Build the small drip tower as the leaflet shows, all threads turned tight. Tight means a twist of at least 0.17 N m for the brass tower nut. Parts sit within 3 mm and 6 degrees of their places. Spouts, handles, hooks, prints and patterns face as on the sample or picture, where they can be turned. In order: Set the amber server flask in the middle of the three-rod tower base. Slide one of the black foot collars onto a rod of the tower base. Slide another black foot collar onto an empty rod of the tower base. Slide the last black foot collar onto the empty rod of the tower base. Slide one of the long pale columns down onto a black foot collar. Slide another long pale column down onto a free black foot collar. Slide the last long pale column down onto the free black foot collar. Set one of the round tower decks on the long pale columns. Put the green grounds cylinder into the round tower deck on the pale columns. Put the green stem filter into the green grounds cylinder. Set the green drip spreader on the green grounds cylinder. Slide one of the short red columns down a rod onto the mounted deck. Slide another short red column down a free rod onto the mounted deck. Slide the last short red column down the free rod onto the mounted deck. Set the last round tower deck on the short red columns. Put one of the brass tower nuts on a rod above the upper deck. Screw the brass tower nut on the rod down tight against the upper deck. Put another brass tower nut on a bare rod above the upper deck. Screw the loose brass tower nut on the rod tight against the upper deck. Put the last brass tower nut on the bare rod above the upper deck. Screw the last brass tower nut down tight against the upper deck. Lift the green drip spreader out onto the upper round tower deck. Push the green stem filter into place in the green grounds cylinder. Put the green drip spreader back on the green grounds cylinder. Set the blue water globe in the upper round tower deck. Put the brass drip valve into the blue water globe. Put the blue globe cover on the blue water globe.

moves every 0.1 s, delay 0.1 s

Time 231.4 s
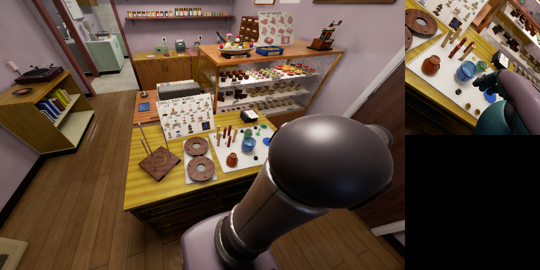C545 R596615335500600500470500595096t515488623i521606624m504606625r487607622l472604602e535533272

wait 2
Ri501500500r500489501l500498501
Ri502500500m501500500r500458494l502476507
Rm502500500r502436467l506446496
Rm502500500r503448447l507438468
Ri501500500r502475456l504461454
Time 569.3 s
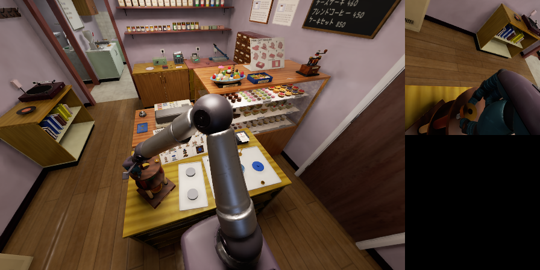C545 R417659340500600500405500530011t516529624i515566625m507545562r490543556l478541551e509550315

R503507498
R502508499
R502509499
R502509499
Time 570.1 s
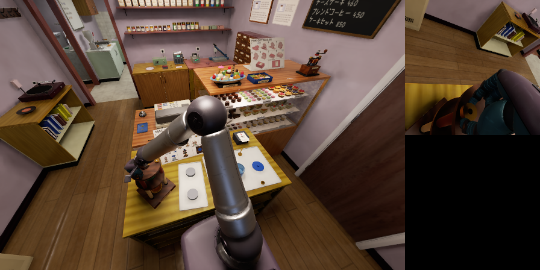C545 R417665340500600500405500531011t516529624i515566625m507545562r490543556l478541551e506551316

R502501499500512500500
R502501499500520500500
R502501499500526500500e459489443
R501500499500530500500
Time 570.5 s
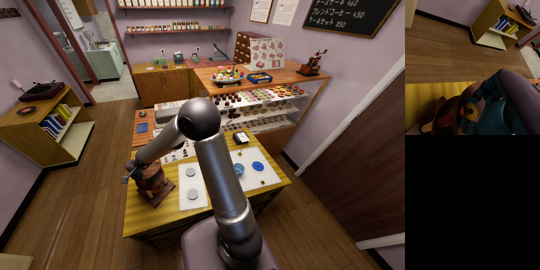C545 R417665340500600500411500545011t515529624i515566625m507545562r490543556l478541551e496548303

R501499500500531500500
R502500500500535500500e460505436
R502500500500541499500
R502499500501548499500e462516441
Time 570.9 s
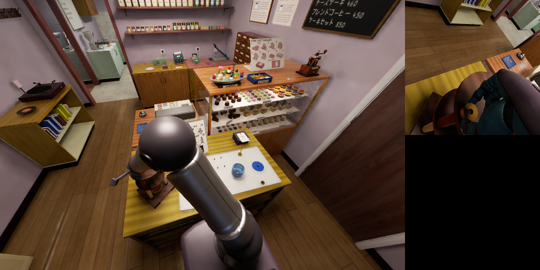C545 R417665340500600499429501571011t515529624i516566625m507545562r490543556l478541551e486547288

R502499500501556499500
R502499500501564500500
R502499500501569500500
R501499499501571499500
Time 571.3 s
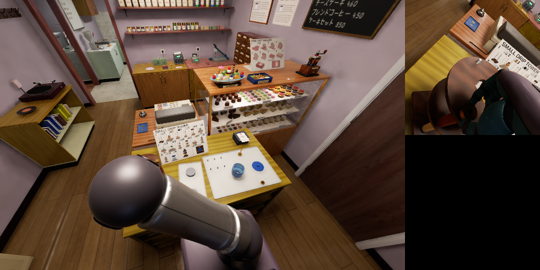C545 R418665340499600499493501600011t515528624i516565625m507545562r490543556l478541551e471556268

R501499499500571499500
R501499499500571499500
R502499499499571500500
R502499499499571500500t502514497i501489497
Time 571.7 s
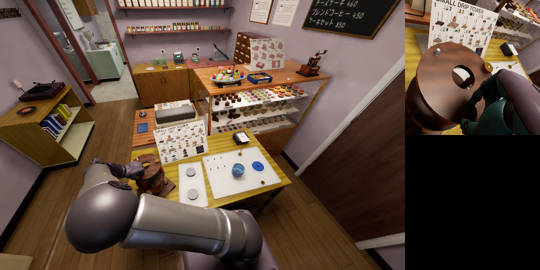C545 R418665340499600500561500579012t515528624i516565625m507545562r490543556l478541551e462567268

R502499499499571500500
R501499499499571500500t502512497i501490497
R502499499499559500500t501505499i501495499
R502499499498542500500t499499500i501500500
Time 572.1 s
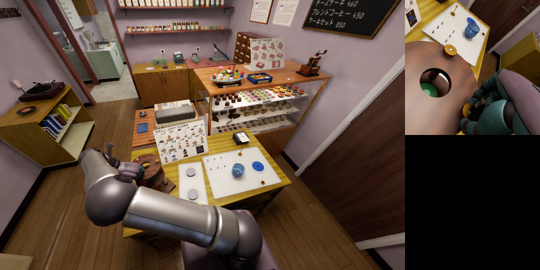C545 R418665340500600501600500508011t516529624i515566625m507545562r490543556l478541551e454582280

R502499499499523500500t499497500i500502500
R502499499499511500500t499496500i500504500
hold
Rt500497500i500501500m500500501
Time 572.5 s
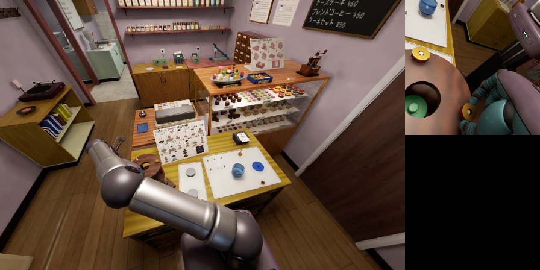C545 R418665340500600500595500469017t515525625i515569625m507545562r490543556l478541551e453587289

Ri500501500m500499505r500499502l501498503
Rt500498500m500498507r500498506l500498505
R501499500500498500500m500498508r500498504l500499504
R501499499500494500500i499501500m500500506r500497504l500500502
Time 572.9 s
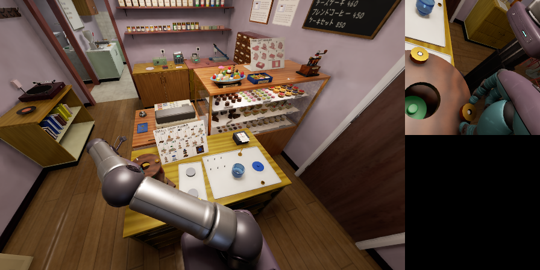C545 R418665340500600500595500469019t515523624i515570625m507544567r490542558l479540553e453587290

R501498499500484500500m500501505r500498503l500500502
R502498499500465501500i500501500m500500502r500499503
R502497499500446501500m500500502r500500502
R502497499500434500500r500500502l501500502
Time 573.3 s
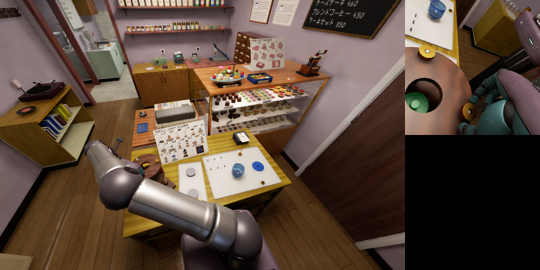C545 R418665340500600500600500493020t515522624i515571625m507543573r490539563l478539557e453583282

R502498499501429500500r500500502
R502498500501428500500
R502499500501428500500r500501501l500500501
R502498499501428500500
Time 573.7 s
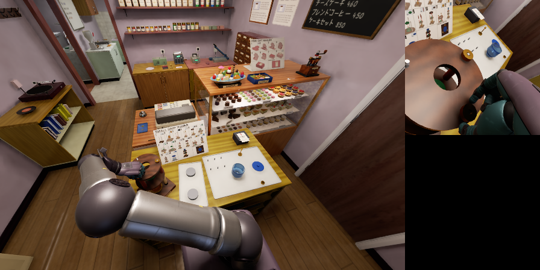C545 R418665340500600499581501559020t515522624i515572625m507543574r490539565l479539558e458572271

R501499499501428500500
R501499498501428500500
R501499498501430500500
R502499498500435501500
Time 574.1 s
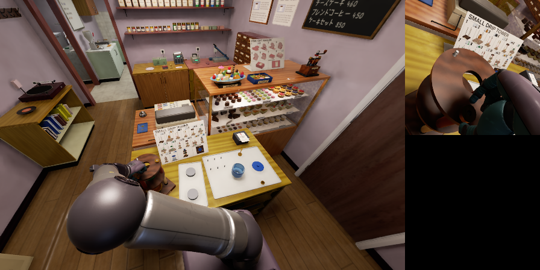C545 R417665341501600500500500600020t515522624i515572625m507543574r490540566l478539559e473555268

R502499498500440501500
R502499499500448501500
R501499500500456501500e537487560
R501498500500464501500
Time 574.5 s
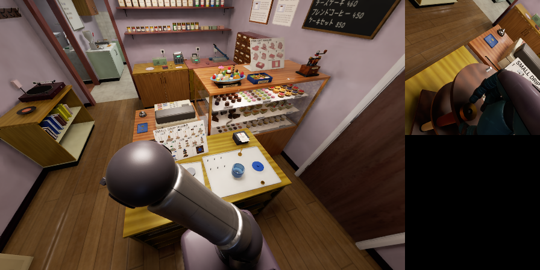C545 R418665340501600500437501578020t515522624i515572625m507543574r490540566l478539559e485548285

R500498500500467501500
R501498500500469501500e545506570
R501498500499468501500e550514574
R502497501499467501500
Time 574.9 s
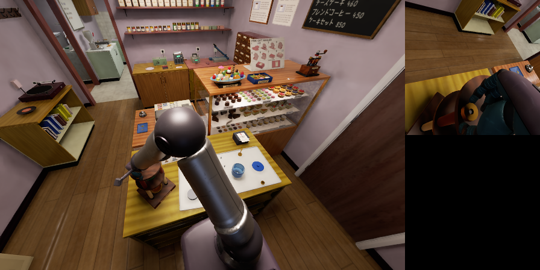C545 R417665340502600500414501551020t515522624i515572625m507543574r490540566l478539559e495547301

R501497500499466501500e551531573
R501497500499464502500t501505500i500497500
R501498499499455501500i500496500e549561576
R501498500499446501500t500505500
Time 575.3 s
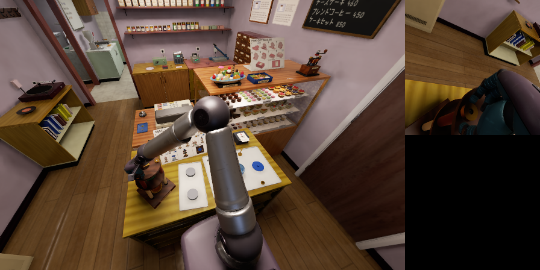C545 R417665339502600500401502515019t515523624i515571625m507543574r490540566l478539559e511556324

R502498502499451502500t500505500i500496500
R502498502499465502500t499500500i500496500
R502499500499491501500
R501500498500514500500t500503499i500498499
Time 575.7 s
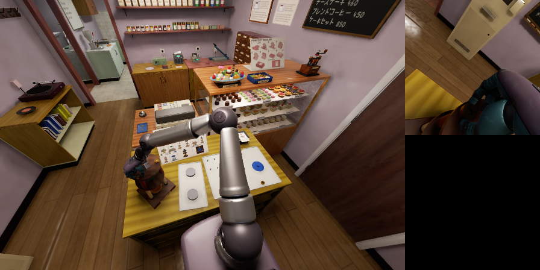C545 R417665339500600500408500461013t515527625i515567625m507543574r490540566l478539559e522578344

R501501498500534499500t501509498i501495499m500500498r500500499l500500499
R502501498500546500500t501513497i501491497m500500497r500500497l501500497
R502500499500550500500i501490497m500500497
R502499500500545501500m500500497r500500497
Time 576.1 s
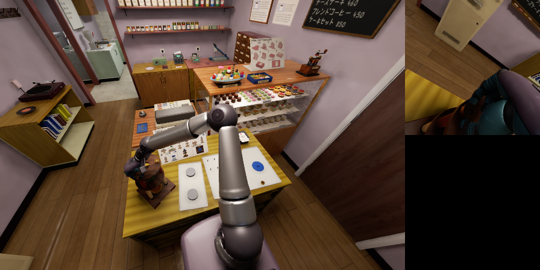C545 R417666339501600500401501487011t514528624i516566625m507543573r490540565l479539558e518568337

R501499500500539501500t503510498m500500497r500500497l500500498e451457428
R501499501501534501500m500500497l500500498
R502499500501532500500t503511497i501490498m500500497r500500497l500501498
R502498500501532500500e452486428
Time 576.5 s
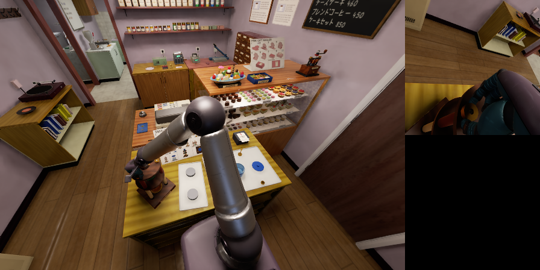C545 R417666340500600499406501535011t514529624i515566624m507543569r490540561l479540555e503551313

R501498500500532500500m500500497r500501497l500501498
R501498500501532500500
R501498500501532500500m500500497l500501498e463505440
R501498500501535500500m500501498r499501498l500501498
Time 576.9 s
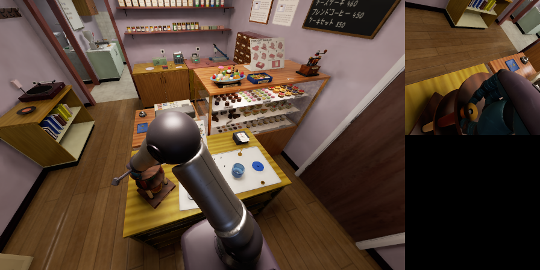C545 R417666340500600499425501566011t515529624i515566625m507543566r491541558l479541553e488547291

R501499500501546500500
R501499501501558500500e462525448
R501498500501567499500t500511497m500501499r500502499
R502498500501571500500
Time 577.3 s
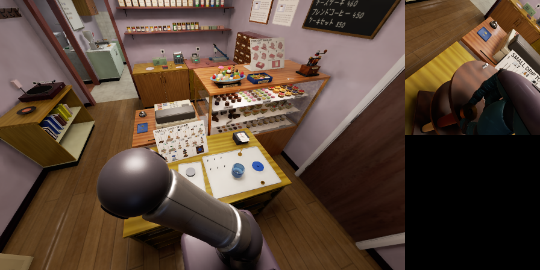C545 R417666340500600499466501594011t516529624i515566625m507544564r490541556l478542551e476552272

R502499500500572500500
R502499499500572500500
R502499499499571499500
R502499499499571499500
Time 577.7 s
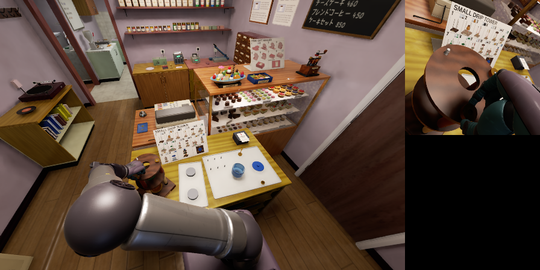C545 R418665340499600501556500583012t515528624i515565625m507545563r490543556l478542551e461568268

R502499499499571499500
R502499499499569500500t501508498i501494498
R502499499499560500500t500502500i500498500
R502499499498546500500t500498500i500501500
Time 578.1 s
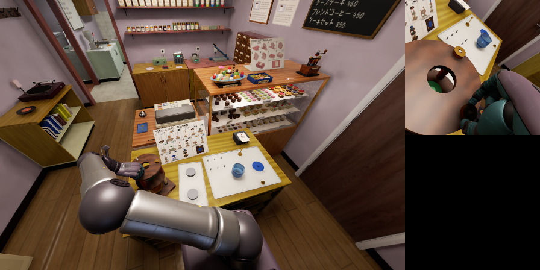C545 R418665340500600501597500526012t515528624i515566625m507545563r490543556l478542551e454579276

R503499499498528500500t500496500i500503500
Rt500496500i500504500
Rt500497500
Rt500497500m500499503r500498502l500499502
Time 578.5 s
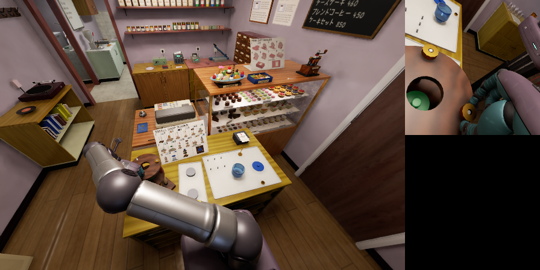C545 R418665340500600500599500484017t514525624i515569625m507545563r490543556l478542551e453585286

Ri500501500m500499506r500499504l500499503
Rr500497505l501497504
R501499500500492500500i500501500m499500506r500499506l501499505
R501498500501480500500t501500500m499500506
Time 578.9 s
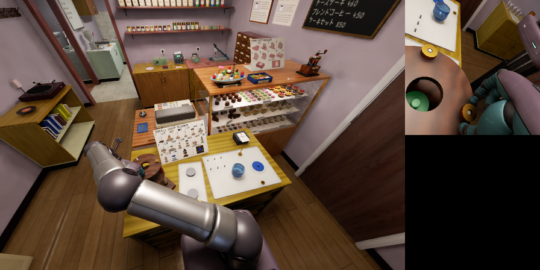C545 R418665340500600500599500484020t514522624i515571625m507544568r490541559l478540554e453585286

R501498499501463501500r500500504l500500503
R502497499500447501500m500500502
R502497499500436500500m500500501r500500502l500500502
R502498499501430500500m500500501
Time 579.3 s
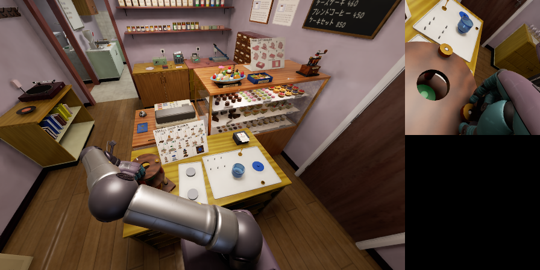C545 R418665340499600500598501518021t515522624i515572625m506544573r490540565l478539558e454580279

R501499499501428500500r500500501
R501499499501428500500
R501499499501428500500
R501499499501428500500
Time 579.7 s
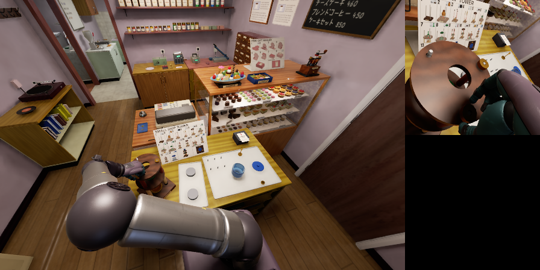C545 R418665341500600499554501584020t515522624i515572625m506543574r490540566l478540559e463566267

R501499499501429500500
R501499498500431500500
R502499499500438501500
R502499499500450501500
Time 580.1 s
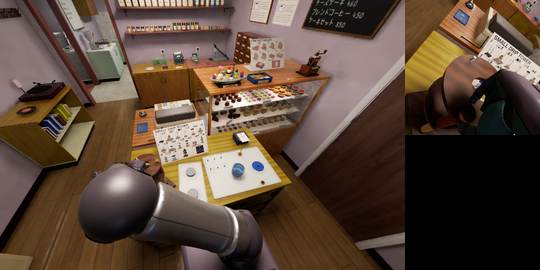C545 R417665341501600499475501597020t515522624i515572625m506543574r490540566l478540559e475553270

R502498500500460502500
R501498499500466501500e532491554
R501499500500468501500
R501499500500469501500
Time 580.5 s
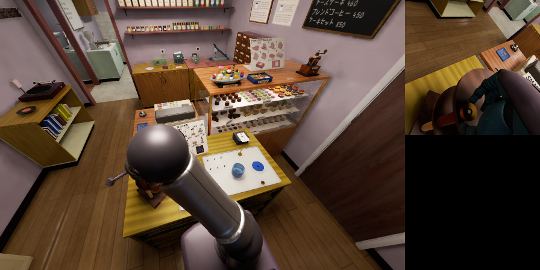C545 R417665340501600500429501570020t515522624i515572625m506543574r490540566l478540559e486547288

R501499500500469501500e545509570
R501498500500469501500e548516570
R501497500499469501500e548524568
R501498499499466500500t500505500i500495500
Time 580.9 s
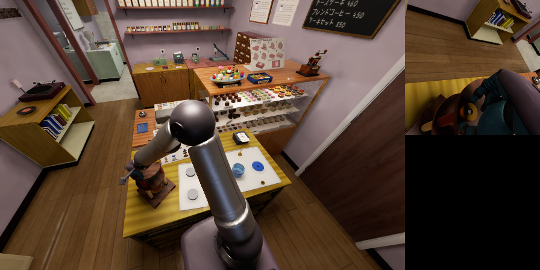C545 R417666340501600500409501540020t515522624i515572625m506543574r490540566l478540559e500549309

R501499499499459500500
R501499499499452501500i500495500
R502498501499451502500t500504500i500495500
R502498502499455502500t500499500i500495500
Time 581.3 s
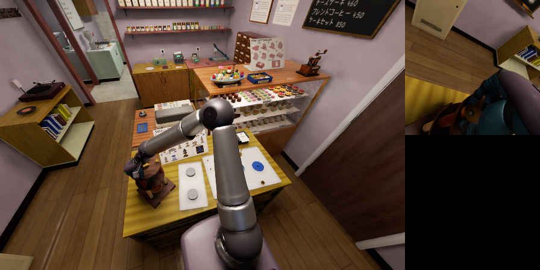C545 R417665339502600500400502496014t515526624i515568625m506543574r490540566l478540559e516563333

R502499501499477501500i500497500
R501501499499504500500t500504499i501495498
R502501498500530499500t500509498i501491497m500500497r500500498l501500498
R502501497500544499500t501512497i502488496r500500497
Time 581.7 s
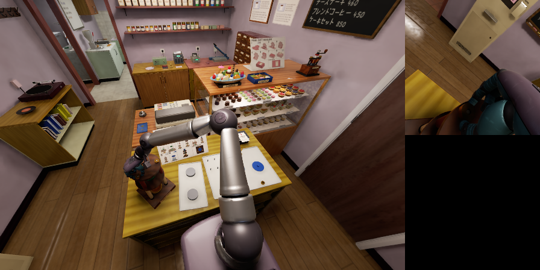C545 R417665340500600500407500464014t515526624i515566626m506543574r490540566l478540559e523578344

R503501498500549500500i501489497m500500497l501500497
R502500499500546501500m500500497r500500497
R502499500501540501500t503510498m500500497r500500497l500500498
R502499500501535500500m500500497l500500498e450467428
